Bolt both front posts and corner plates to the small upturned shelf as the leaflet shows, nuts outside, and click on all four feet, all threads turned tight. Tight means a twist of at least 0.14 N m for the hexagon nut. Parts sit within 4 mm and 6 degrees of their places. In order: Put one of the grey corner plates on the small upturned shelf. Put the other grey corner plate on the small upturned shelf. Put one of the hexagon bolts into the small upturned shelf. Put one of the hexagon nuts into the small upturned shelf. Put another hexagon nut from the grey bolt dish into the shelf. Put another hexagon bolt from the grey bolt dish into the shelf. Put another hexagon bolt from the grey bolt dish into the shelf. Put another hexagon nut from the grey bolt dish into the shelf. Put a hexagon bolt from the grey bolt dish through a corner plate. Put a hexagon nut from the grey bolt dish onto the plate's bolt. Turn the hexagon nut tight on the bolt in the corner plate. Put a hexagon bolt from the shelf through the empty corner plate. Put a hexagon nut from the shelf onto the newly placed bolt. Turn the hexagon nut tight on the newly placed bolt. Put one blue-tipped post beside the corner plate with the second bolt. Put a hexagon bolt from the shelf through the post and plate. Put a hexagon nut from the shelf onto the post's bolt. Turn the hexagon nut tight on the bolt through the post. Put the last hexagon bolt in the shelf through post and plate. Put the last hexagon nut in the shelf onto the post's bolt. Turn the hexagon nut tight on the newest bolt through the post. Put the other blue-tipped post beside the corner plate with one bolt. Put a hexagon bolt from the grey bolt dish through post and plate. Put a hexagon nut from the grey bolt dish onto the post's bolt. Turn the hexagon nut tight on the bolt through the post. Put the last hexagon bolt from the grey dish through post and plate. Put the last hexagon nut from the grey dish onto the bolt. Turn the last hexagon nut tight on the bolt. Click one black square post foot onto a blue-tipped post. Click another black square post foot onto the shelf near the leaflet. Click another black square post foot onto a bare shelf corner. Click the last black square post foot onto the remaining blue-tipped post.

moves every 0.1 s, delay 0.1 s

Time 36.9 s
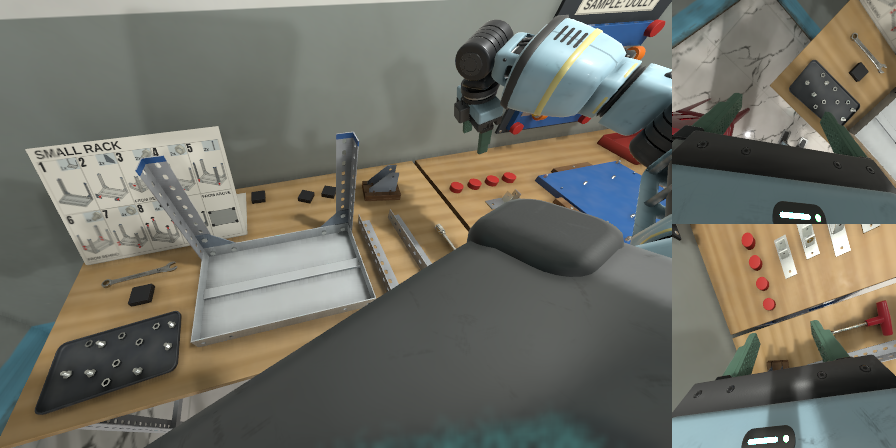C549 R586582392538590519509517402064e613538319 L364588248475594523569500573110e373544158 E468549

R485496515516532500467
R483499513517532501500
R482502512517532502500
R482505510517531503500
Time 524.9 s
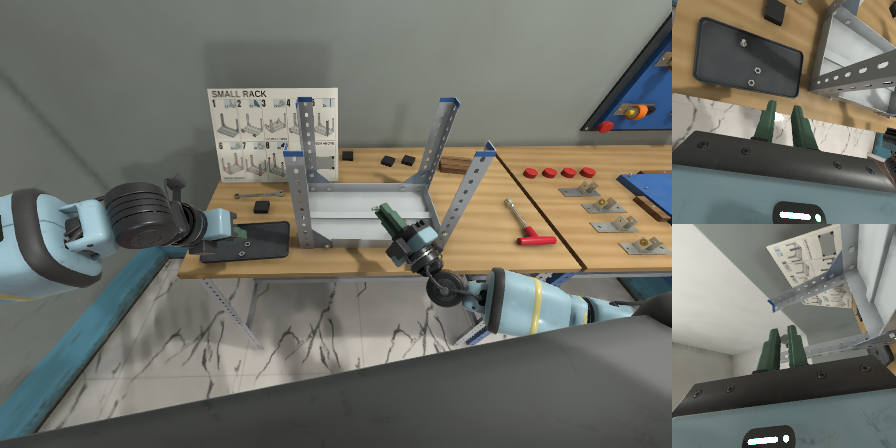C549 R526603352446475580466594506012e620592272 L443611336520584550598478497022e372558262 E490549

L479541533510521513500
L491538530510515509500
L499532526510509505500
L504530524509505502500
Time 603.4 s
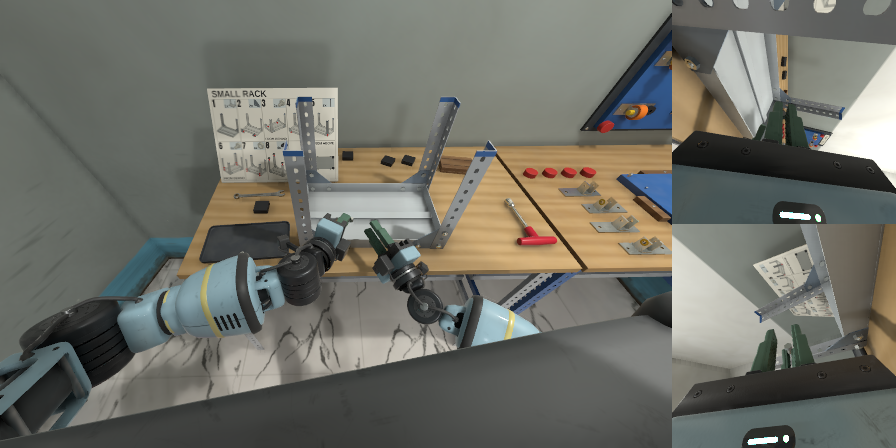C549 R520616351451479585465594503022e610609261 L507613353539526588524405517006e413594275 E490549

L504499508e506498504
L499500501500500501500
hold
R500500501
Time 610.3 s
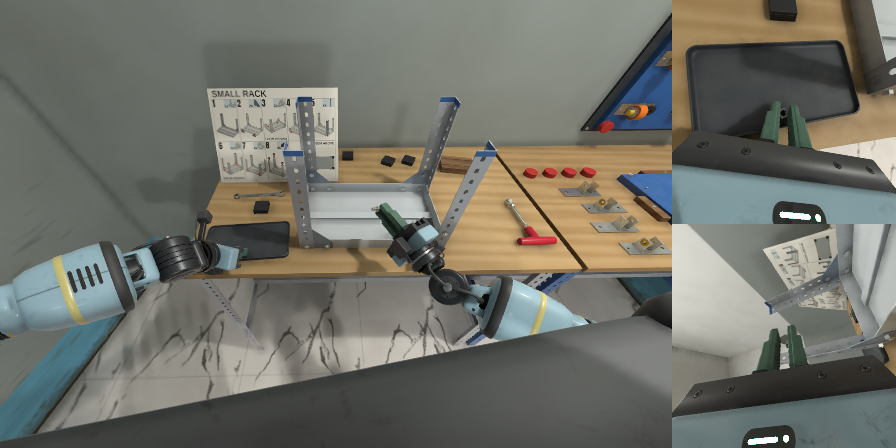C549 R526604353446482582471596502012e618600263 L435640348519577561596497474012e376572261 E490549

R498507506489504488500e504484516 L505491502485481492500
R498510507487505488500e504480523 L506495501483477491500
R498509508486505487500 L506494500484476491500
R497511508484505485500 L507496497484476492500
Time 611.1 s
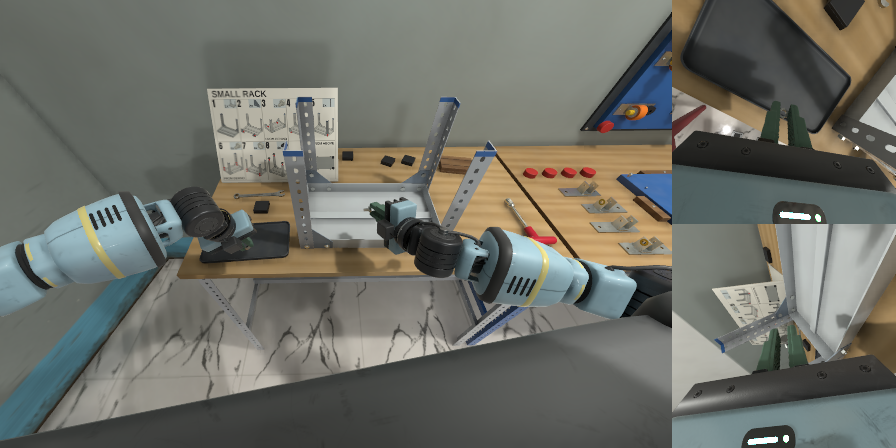C549 R522612360461539583508592461012e617586283 L441635347506595532587480545012e386567273 E490549

R483515508472502484500 L514497490489469496500
R478514508469499486500 L515498488490468497500
R473513508468495490500 L516499487492467497500
R467511507471488495500 L518499487495465497500
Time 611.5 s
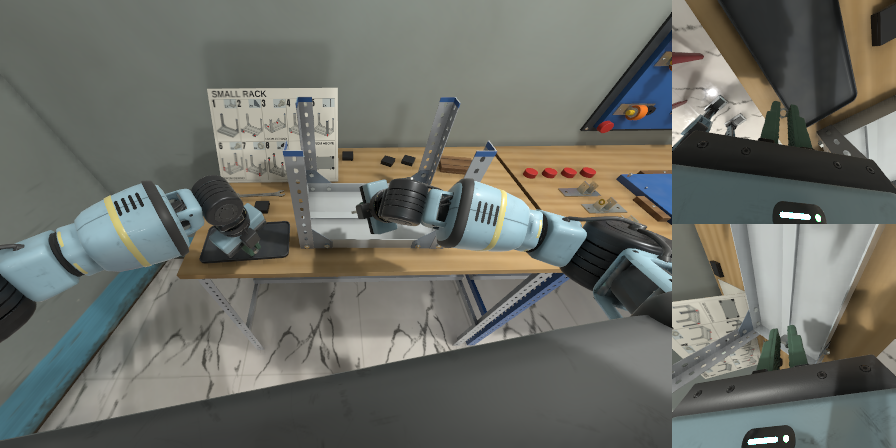C549 R514618364474577558525564427012e602578299 L447633342500598518556485582012e393569278 E490549

R463509505475481500500 L520499486497463497500
R466505504482477505500 L521498487500463497500e510506504
R471502503489475508500 L522499487503464496500e509507503
R478500501494474510500 L521498489506464495500
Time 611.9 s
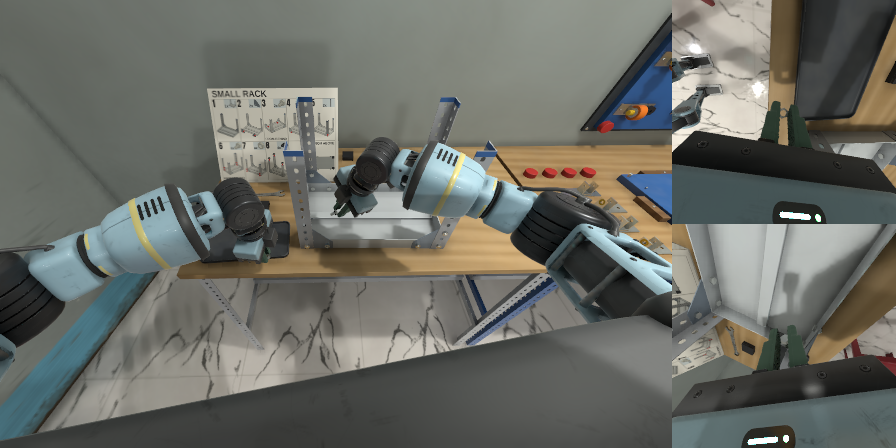C549 R500621366462590522548539421012e585573309 L456633336495599515505485599012e398572280 E490549

R482498500498475510500 L522498491508464493500
R486497499501475509500 L521498494511464492500
R488497498502475508500 L521497496513465490500
R491497498503475507500 L521495499516465487500
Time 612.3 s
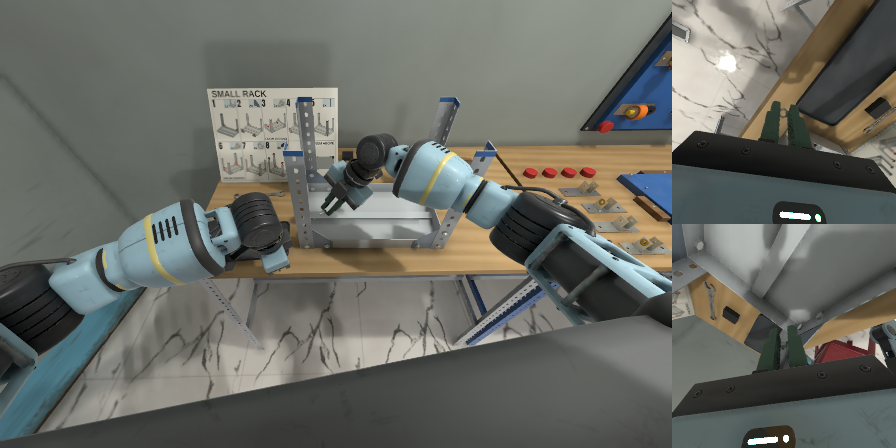C549 R492620366446584502568546443012e578575310 L465632333495596527453474584012e401577280 E490549

R492496497504475507500 L520494502518465485500
R495495497505475507500 L519493506519467483500
R497495496506475507500 L519491509520469481500e510521492
R499495496507476506500 L516490512519472480500e510520491
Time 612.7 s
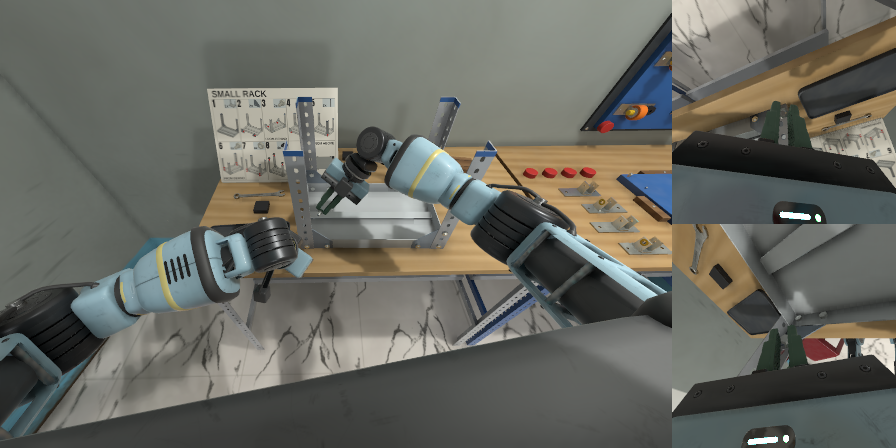C549 R489618365439578486579556473012e570575311 L474629334497586550414473543012e404587276 E490549

R500495496507477505500 L513490514518476480500e510520490
R500496497505486503500 L512489516518480481500e509518490
R500499499502495501500 L511489517517484483500
L506493511511491489500
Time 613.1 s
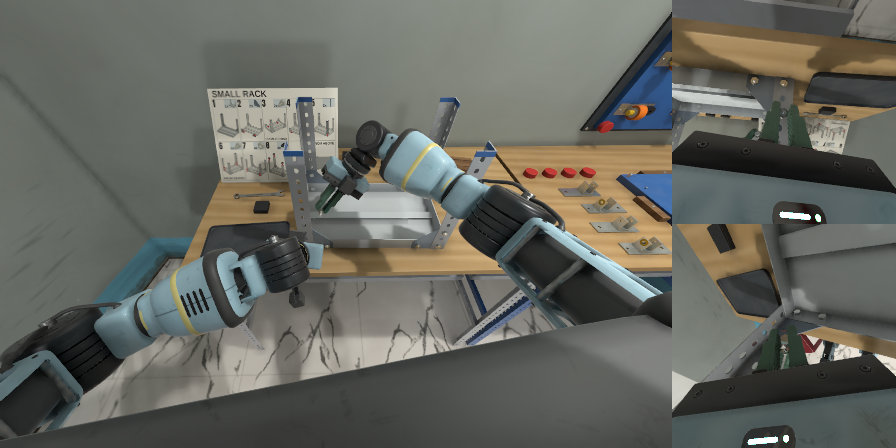C549 R489616364440576477579562499012e565573312 L480625341500570571400494506012e409595273 E490549

L502498504
hold
hold
R492508499 L500500502500500492500
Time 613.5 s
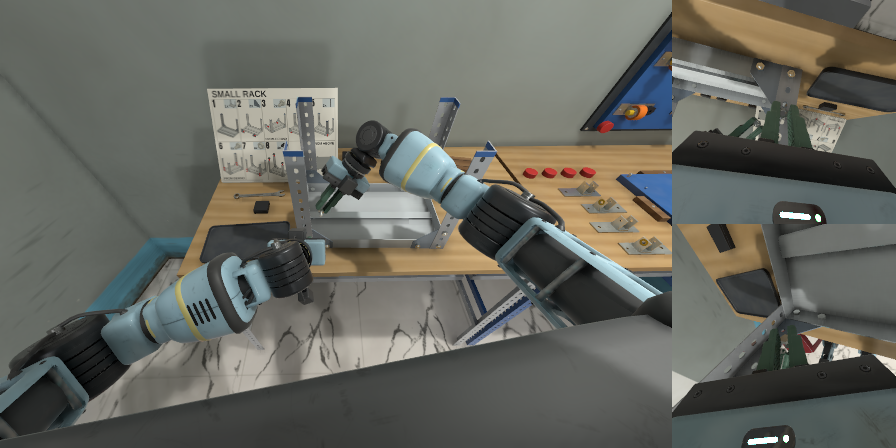C549 R489616364440576477579562499012e565573312 L481623343501565576400500501012e410598271 E490549

R485515498 L501501504500499485500
R481518497 L500502505499500482500
R481516498501500499500 L500501505500500483500
R483515497 L500500503500500489500
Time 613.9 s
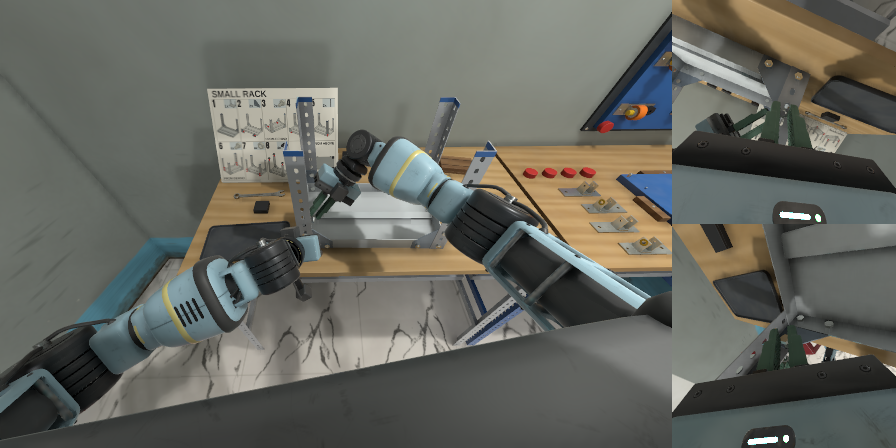C549 R483622363440576477579562499012e560574311 L481624344514564575402521500012e407600267 E490549

R487513496 L500500501
R493508495
R497503494
R500500495
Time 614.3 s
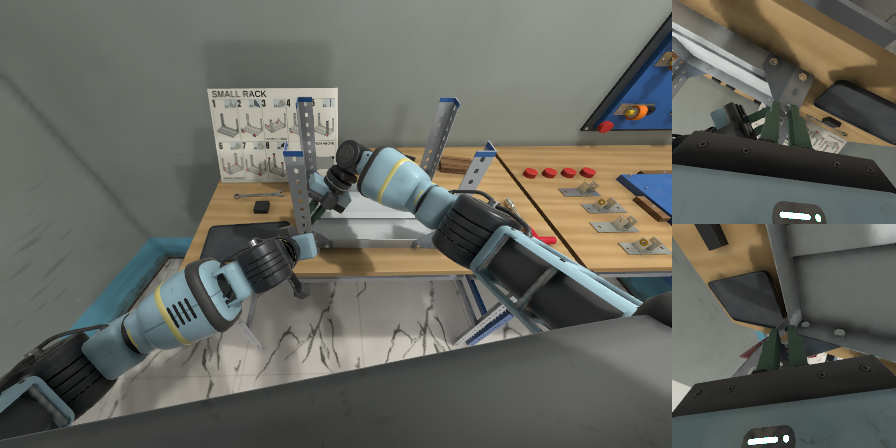C549 R478627361440577477579561500012e554576310 L481624345518563575404527500012e405601265 E490549

hold
hold
hold
hold
R500498499
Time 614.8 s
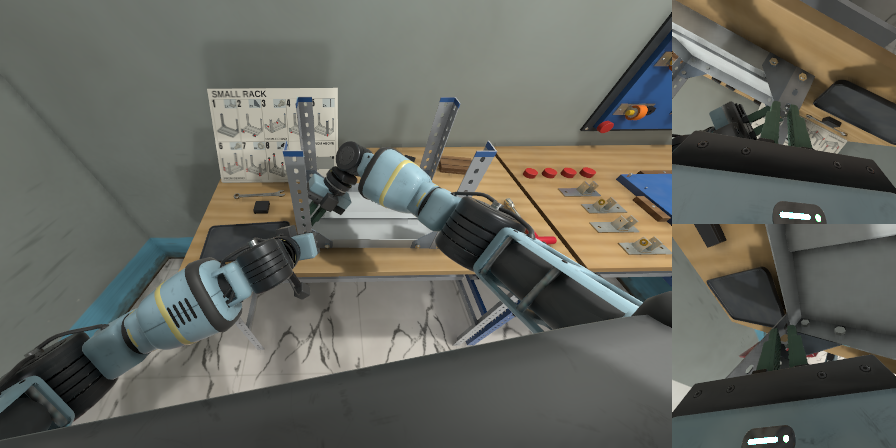C549 R478627360440577477579561500012e556577310 L481624345518563575404527500012e405601265 E490549

R500498497
R500500496
R500501495
R500500493
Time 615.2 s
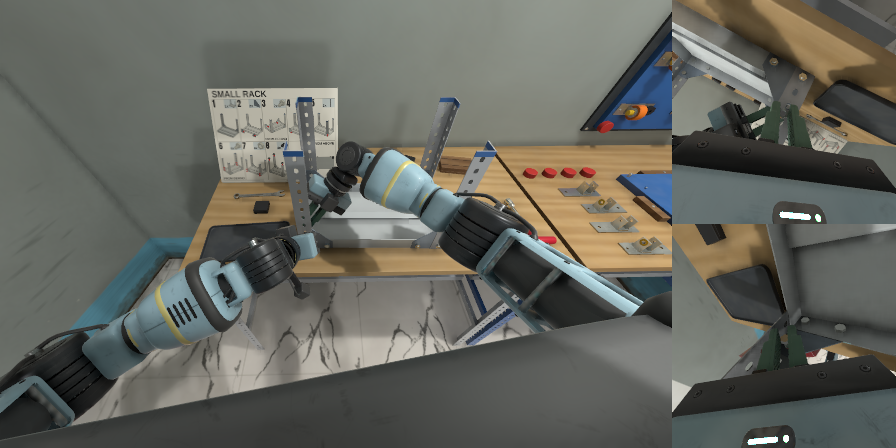C549 R478626359440577477579561500012e557578310 L481624345518563575404527500012e405601265 E490549

R500500492e510502500
R500500493e509501500
Re505501500
Le498498501
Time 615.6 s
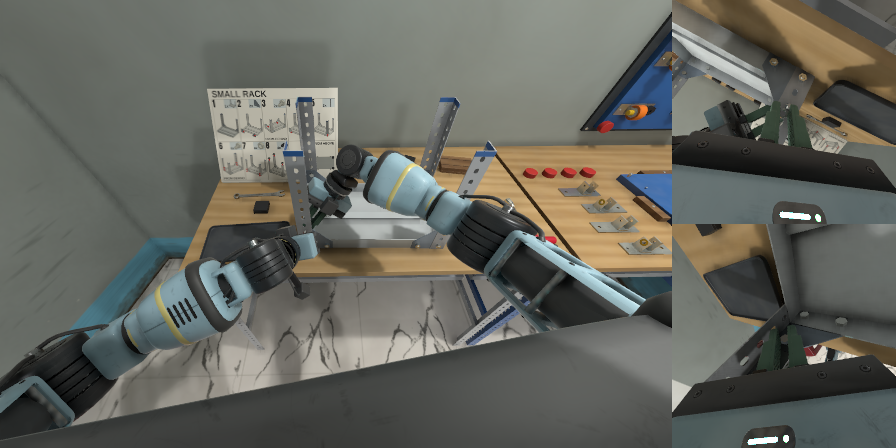C549 R478626356440577477579561500012e561579310 L481624345518563575404527500012e405601265 E490549

hold
hold
L499508501500500495500
L497513502500500492500
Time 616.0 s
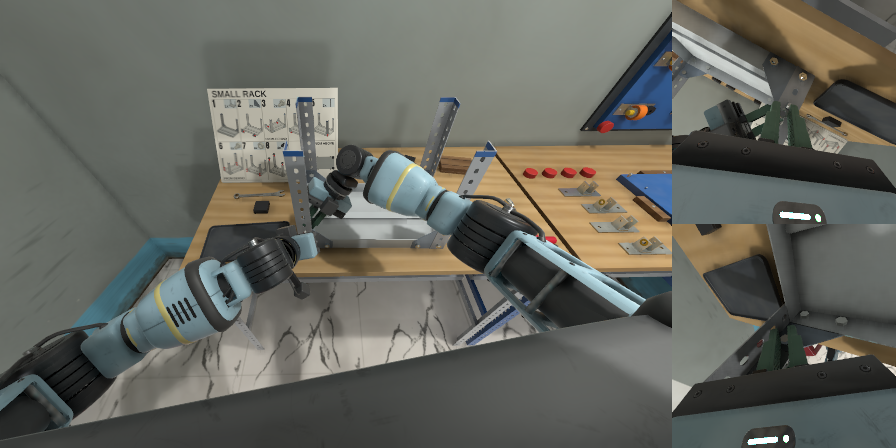C549 R478626356440577477579561500012e561579310 L481624345519563575404528501012e405600266 E490549

L496511504500500493500
L498506506
L500503506501500499500
L500502505
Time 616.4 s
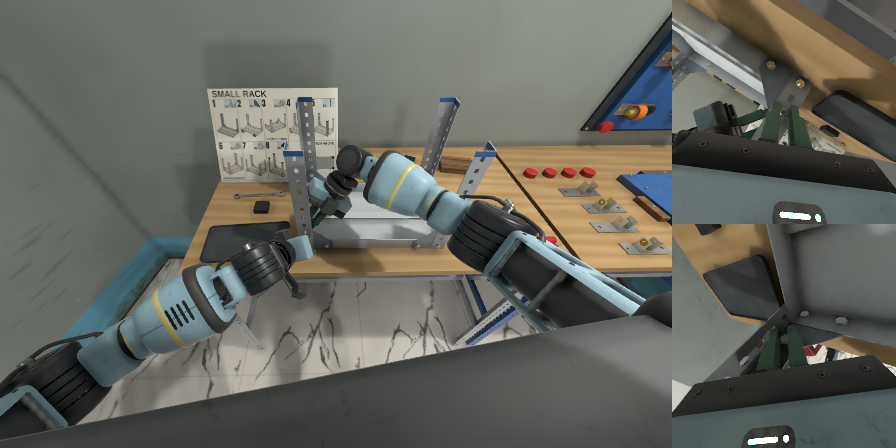C549 R479626356440577477579561500012e561579310 L480628347524561575406535500012e404602263 E490549

L499501504
L500500504
L500501504
L500501504
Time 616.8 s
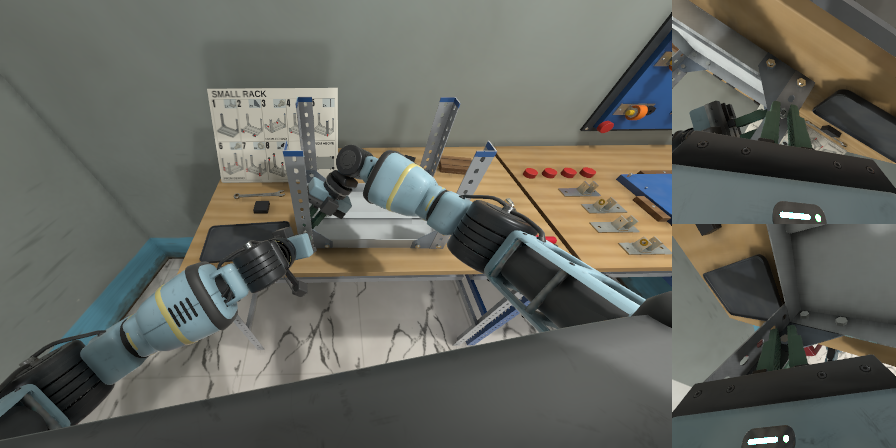C549 R478626356440577477579561500012e561579310 L480629349524561576407536501012e404602263 E490549

L499500503500500505500
R499500499 L499500501500500511500e505493512
L499500501500500514500
L499500501500500514500
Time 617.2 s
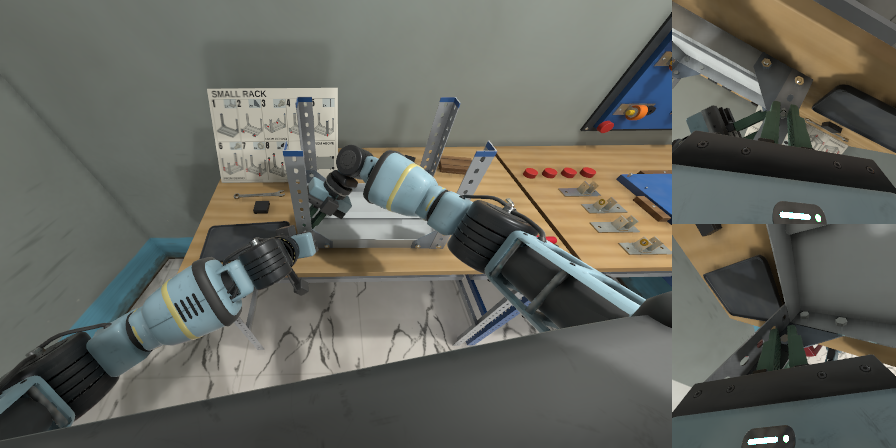C549 R478626356440577477579561500012e561579310 L480629349517563576403526500012e406601265 E490549

L499500501500500514500
L500500501500500514500
L500500500500500509500
hold
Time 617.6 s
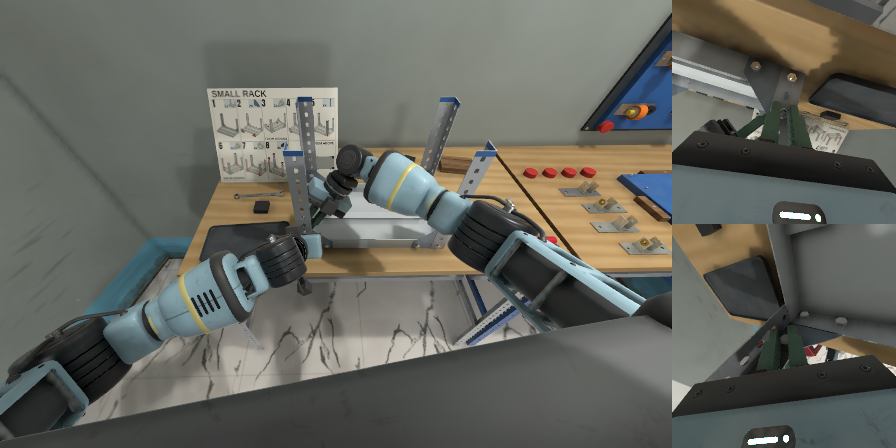C549 R479626356440577477579561500012e561579310 L480629349504565576400506500012e410599270 E490549

hold
L500500501500500494500
L500500502500500488500
L500500502500500486500
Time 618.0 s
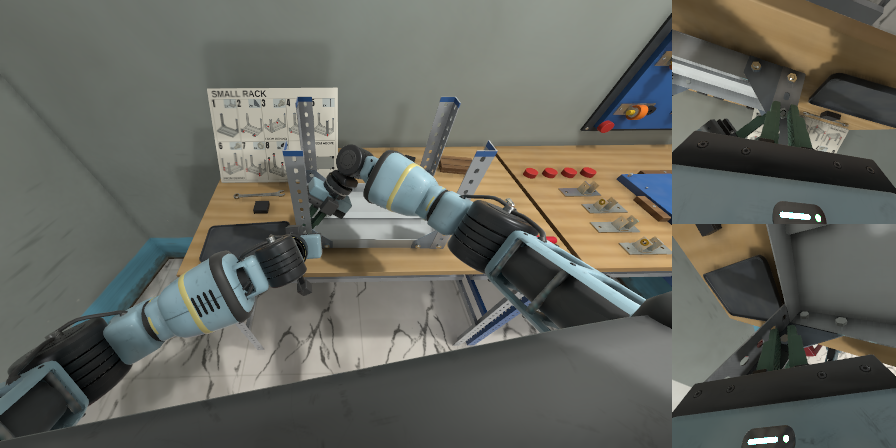C549 R478626356440577477579561500012e561579310 L480629349507565575401511500012e410599270 E490549

L500500503500500486500
L500500503500500486500e491502491
L500500503501500488500
L500500503501500497500
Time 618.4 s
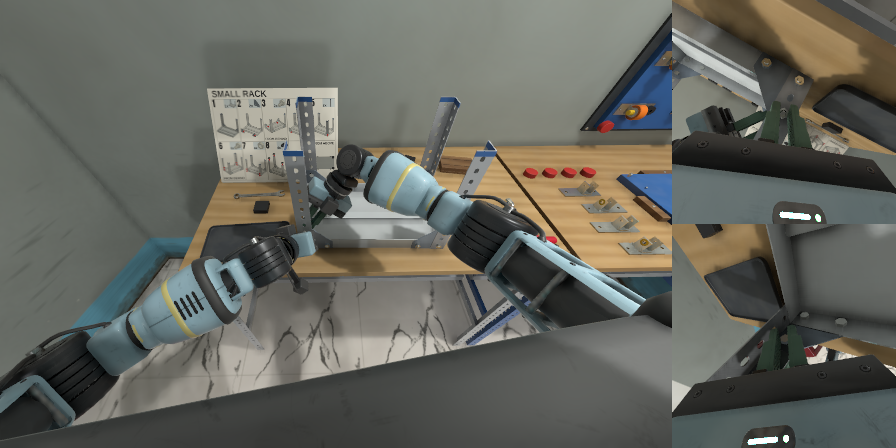C549 R478626357440577478579561499012e561579310 L480629350521563575405531501012e406601266 E490549

L500500503500499508500
L499500503500499513500
L499500503500500514500
L499501502500500514500
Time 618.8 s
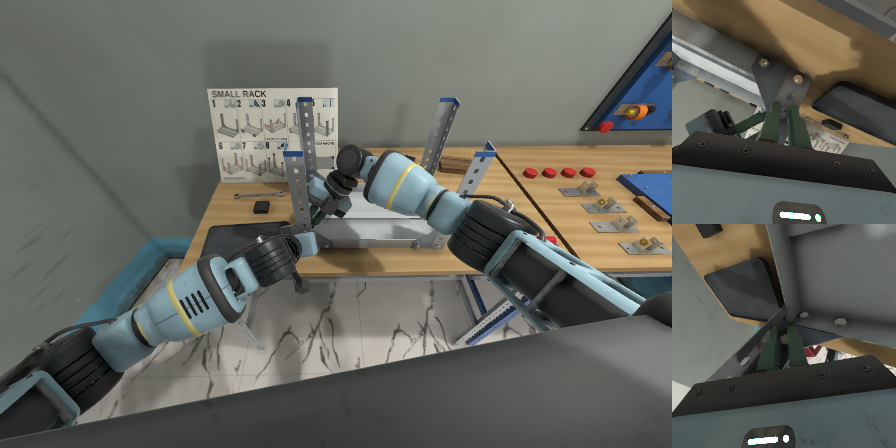C549 R478626357440577478579561500012e561579310 L480629350514564575402521500012e407600267 E490549

L499501502501500514500
L499500503501500509500
hold
hold
